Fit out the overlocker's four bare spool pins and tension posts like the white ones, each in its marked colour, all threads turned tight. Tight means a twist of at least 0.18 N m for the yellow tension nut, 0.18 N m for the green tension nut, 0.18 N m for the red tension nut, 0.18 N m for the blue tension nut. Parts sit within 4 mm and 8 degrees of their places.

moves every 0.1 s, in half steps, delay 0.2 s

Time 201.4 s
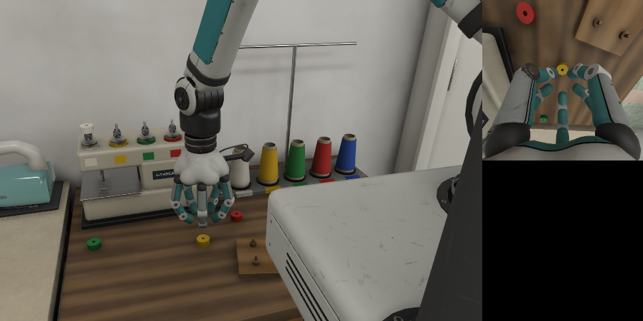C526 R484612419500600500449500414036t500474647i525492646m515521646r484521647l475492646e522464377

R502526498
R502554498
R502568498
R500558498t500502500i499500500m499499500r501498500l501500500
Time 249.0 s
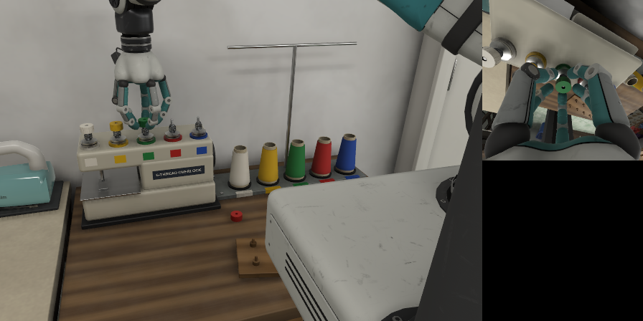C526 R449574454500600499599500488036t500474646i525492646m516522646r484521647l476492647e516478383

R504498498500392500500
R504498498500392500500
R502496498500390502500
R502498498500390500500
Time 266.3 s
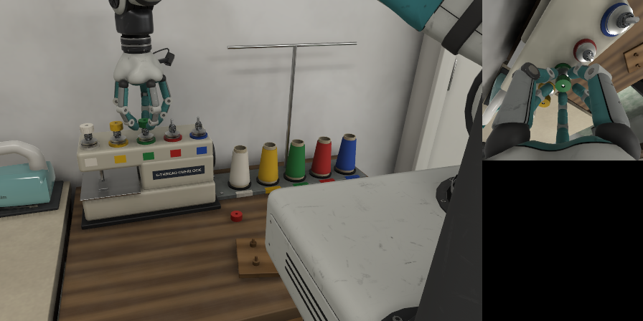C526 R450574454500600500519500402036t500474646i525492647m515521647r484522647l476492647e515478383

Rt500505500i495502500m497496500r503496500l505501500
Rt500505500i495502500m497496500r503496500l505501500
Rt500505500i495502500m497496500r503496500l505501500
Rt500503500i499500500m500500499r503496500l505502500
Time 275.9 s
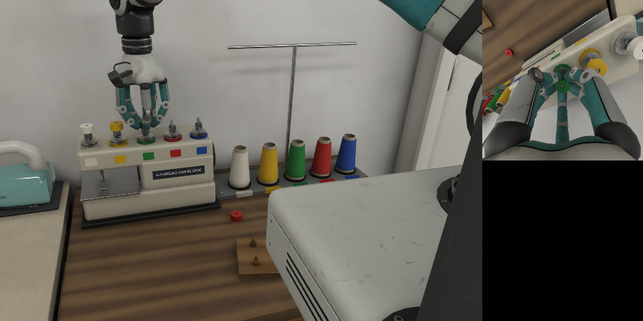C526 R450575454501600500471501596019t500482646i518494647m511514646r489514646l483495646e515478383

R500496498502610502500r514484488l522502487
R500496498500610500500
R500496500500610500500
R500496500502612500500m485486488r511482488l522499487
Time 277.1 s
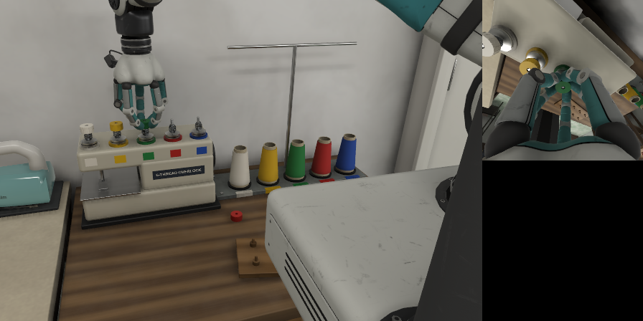C526 R449575454500600499600500495020t500484646i513490646m516510645r496519646l483497646e515478383

R502494496t500501500i499501500m499499500r501499500l502500500
Rt500499500i500499500m501500500r500501500l500501500
Ri500500499m500501500l500499500
R504496498t500500499i501501499m499501499r499500499l499499499
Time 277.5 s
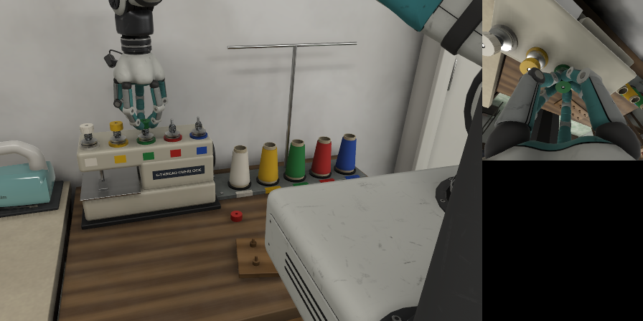C526 R449574454500600499600500495023t500482647i514489647m518510646r496520647l482497646e515478383

Rt500499499i501501499m499502499r498500499
Rt500496499i504500499m501504499r496503499l496498499
Rt500492500i509501500m501509500r493503500l494496500
Ri509502501m499510501r492501501
Rt500496501i506502501m498507501r493499501l497497501
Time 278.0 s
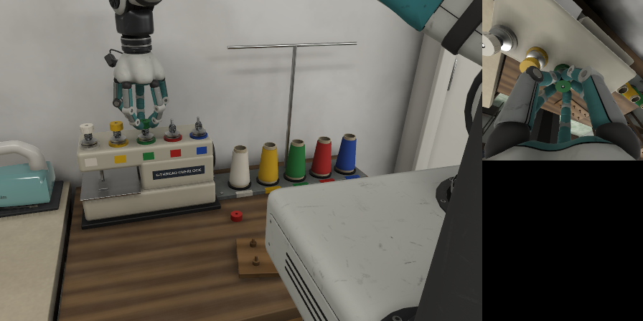C526 R450574454500600500600500494026t500480646i516489646m518512645r494521646l480496646e515478383

R503486494500496500500m497503501
R507462485500488500500i501501500
R514450461502472500500r499500500
R525462426500448500500
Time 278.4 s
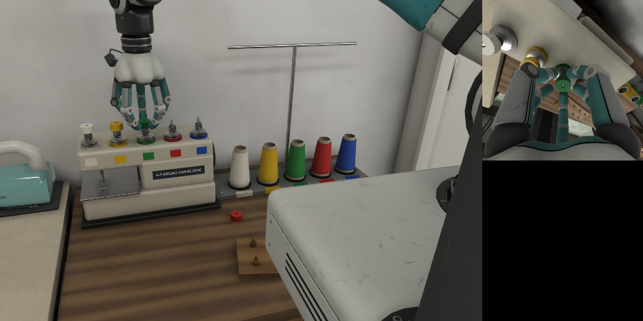C526 R450574454500600499600500495036t500474647i524491646m517521646r486521646l475492646e516477383

R535484403500430500500
R544500398500424500500
R554518413500424500500
R568542440498424500500
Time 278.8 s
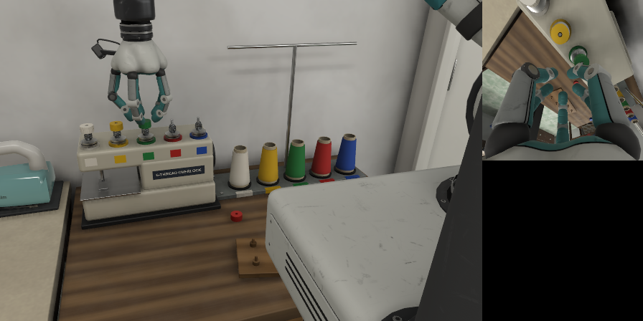C526 R454567440500600500596500529036t500474647i525492646m515521646r485521646l475492646e521463374

R579562471498424500500
R582570500498426500500
R581572520500426500500
R575574531500424500500
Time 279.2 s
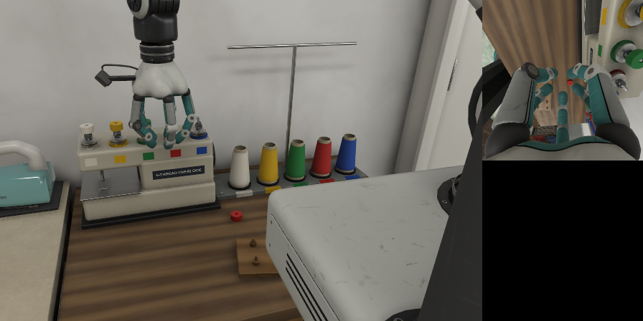C526 R467575427500600500565500576036t500474647i525492646m515521646r485521646l475492646e527454367

R573574535500422498500
R573574537500424498500
R575574535500424500500
R573574535500424500500
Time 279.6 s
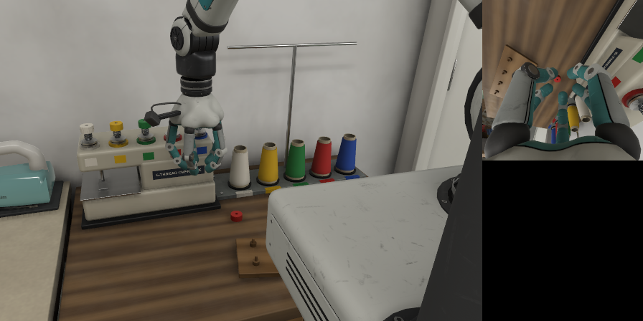C526 R483591433500600500515500599036t500474647i525492646m515521646r485521646l475492646e530458375

R563568532502436500500
R548556525502462500500
R531538513502484500500
R516516505
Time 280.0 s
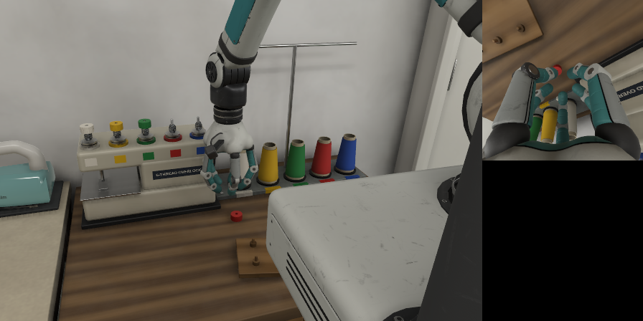C526 R498607441500600500464500593036t500474647i525492646m515521646r485521646l475492646e532466385

R504502498500500500500
hold
hold
R502526500
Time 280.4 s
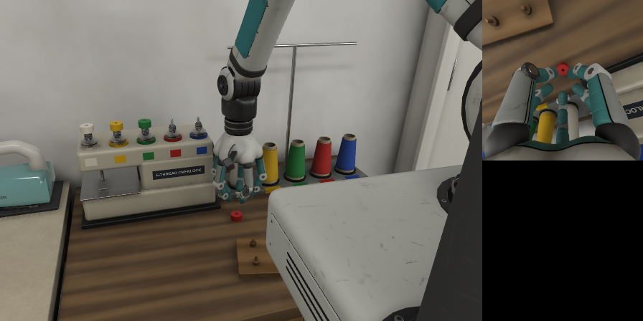C526 R502612443500600500457500590036t500474647i525492646m515521646r485521646l475492646e533469388

R502554500
R502566500
R502558500t500502500i499501500m499499500r500499500l501500500
R502536498t500505500i496502500m497496500r502496500l504501500
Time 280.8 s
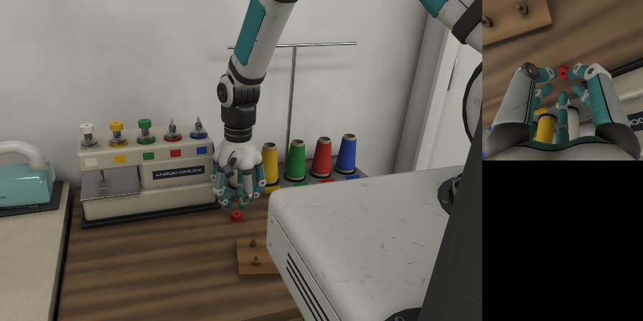C526 R502618443500600500458500591036t500474647i525492646m515521646r485521646l475492646e531473391

R502514498t500505500
R502500498t500505500i496501500m497496500r502496500l504501500
Rt500505500i495501500m497496500r503496500l504501500
Rt500505500m497496500r503496500l504501500
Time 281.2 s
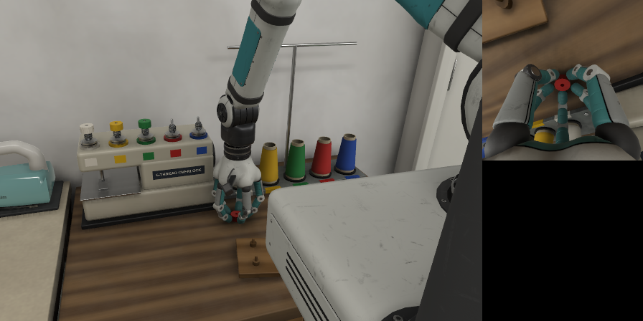C526 R501627443500600500458500591030t500478647i522493646m514519647r486519646l478493646e529479394

Rt500503500i495501500m497496500r503496500l505502500
R502494498t500501499i499500499m499498499r501499499l501500499
R498476496500498500500t500505497i495502497m496495496r503496497l505502497
R491454493500490500500t500508496i491503495m493491494r506492495l509503495
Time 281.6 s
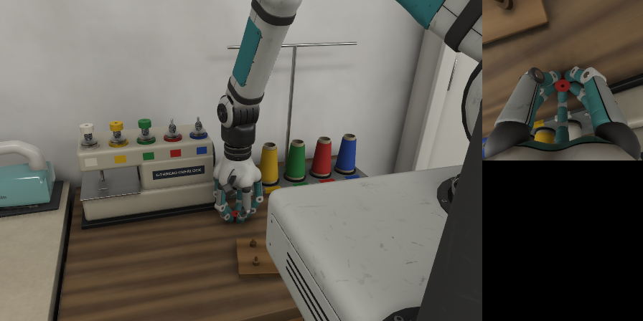C526 R502627443500600500458500591023t500481648i519494647m512516648r488516647l481494647e529478394

R477426484500466500500t500510495i488504493m492489492r508490493l512504493
R466410475500442500500i489503494m492489493
R459400470500430500500l511504494
R457400468500426500500
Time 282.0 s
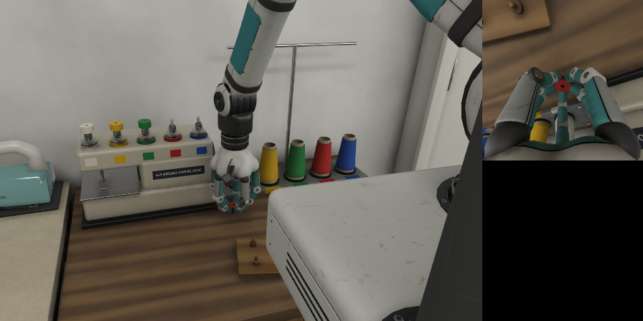C526 R499618441500600500448500585021t500482647i517495646m511515647r489515646l482494646e530472390

R457400468500426500500
R457402468498426500500
R453402469498426500500
R452402473500426500500
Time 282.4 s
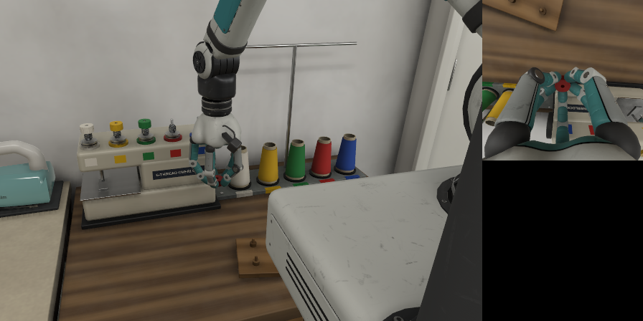C526 R490597435500600501412500547021t500482646i517495646m511515646r489515646l482494646e531459378

R449404489500428500500
R447412513498428500500
R449434549498426500500
R454460580500426500500
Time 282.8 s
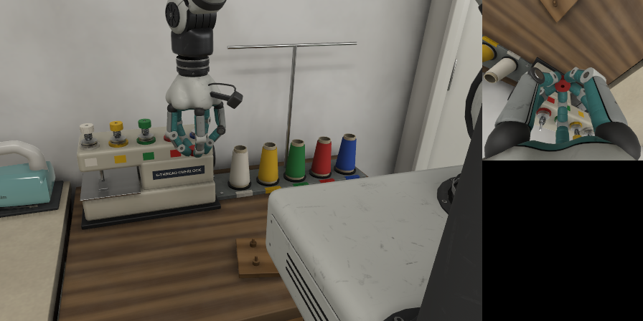C526 R477574430500600501401500488021t500482646i517495646m511515646r489515646l482494646e532452368

R463482599500426500500
R469496600500430502500
R476506582500454502500
R484510559502478500500
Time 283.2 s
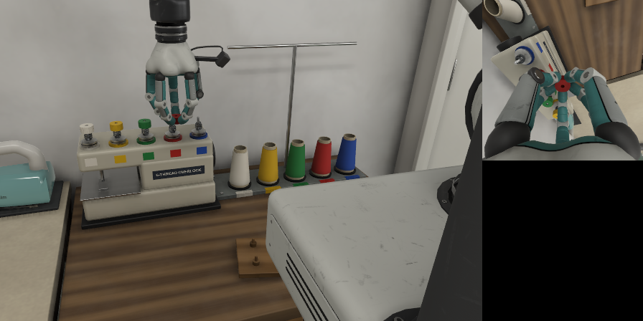C526 R468567445501600500417500444021t500482646i517495646m511515646r489515646l482494646e527459375

R493506528502492500500
R501500508
hold
hold
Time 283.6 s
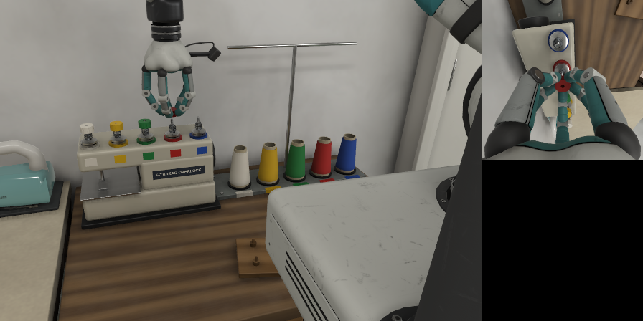C526 R464569458501600499432500426021t500482646i517495646m511515646r489515646l482494646e523470383

R502504498i489502495m492490494l510505495
R504508498
R504508498
R504506500
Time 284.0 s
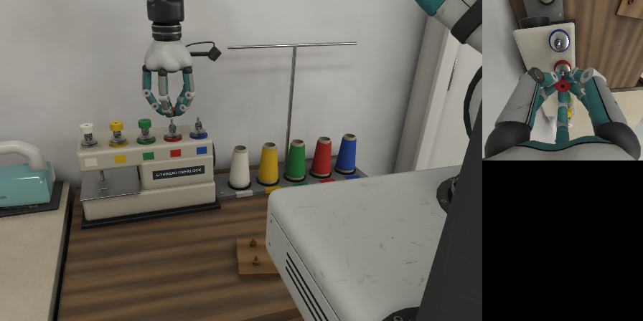C526 R464569458500600500432500426021t500482646i517494646m511515646r489515646l482494646e524470383

R502510498
R502514498
R504512498
hold
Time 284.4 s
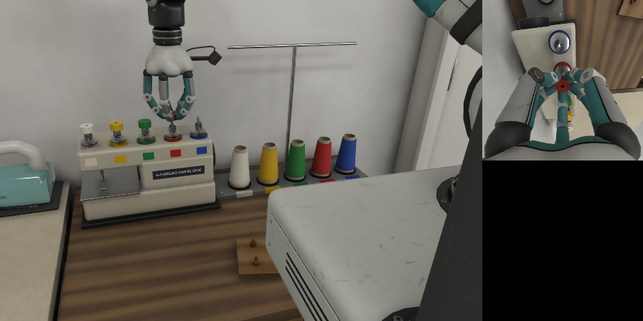C526 R464571459500600500432500427021t500482646i517494646m511515646r489515646l482494646e523470384

hold
R504496498
R504496498500508500500
R504496498500544500500
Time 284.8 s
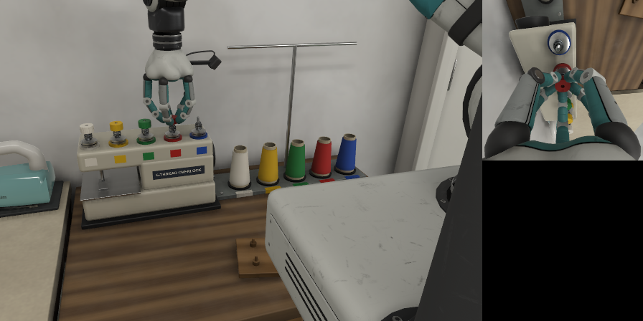C526 R464573458500600500432500426021t500483646i517494646m511515647r489515646l482494646e523471384

R504496498500582500500
R504496498502602500500
R504496498502608500500m491490494r506489494
R504496498500608500500
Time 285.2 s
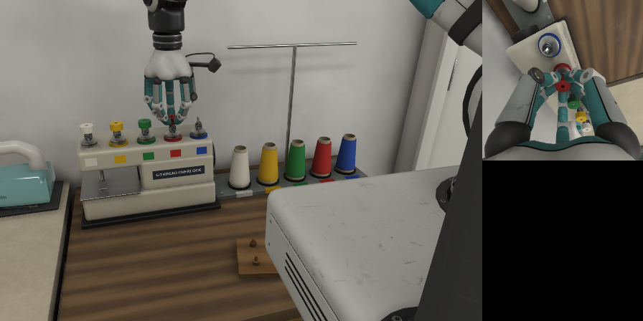C526 R464573458500600500409500458021t500483646i517494646m511515647r489516646l482495646e523471384

R504496500500608502500
R504496500500608500500
R504496500500608500500
R504496500500608500500
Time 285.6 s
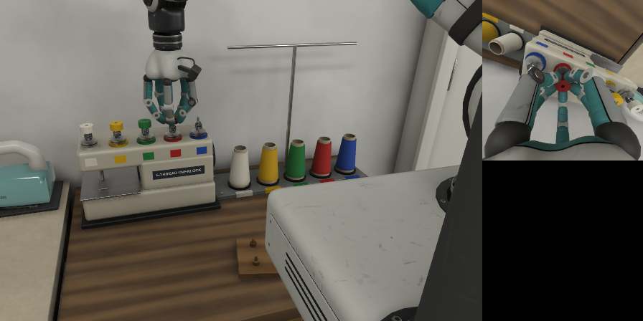C526 R464573458500600500406500534021t500483646i517494646m511516647r489515646l482495646e523471384

R504496500502608500500i489503494m490490493l510503495
R504496500500608500500
R504496500500610500500
R504496500500610500500
